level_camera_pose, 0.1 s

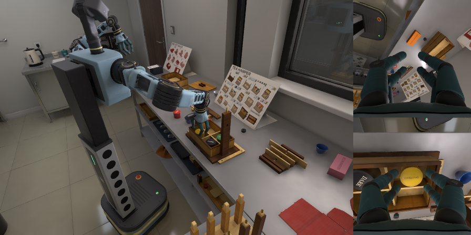R 72 669 897, -4 99 12, -46 -12 88, 51, tips 19 -34 131, 19 34 131, -19 33 131, -19 -34 131. L -381 352 1466, 29 96 4, 41 -16 90, 22, tips 19 19 131, 19 -19 131, -19 -19 131, -19 19 131. Base. Camera 753, -5 54 84, 100 9 0
R518667474496599512454488588051t500500500i500500500m500500500r500500500 L405588616529596504541484590022t500500500i500500500m500500500r500500500 B500500500

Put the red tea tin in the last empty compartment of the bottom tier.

R518650474496599512454487588052t500499500i500501500m500501500 L405588617529596504541484590022r500501500
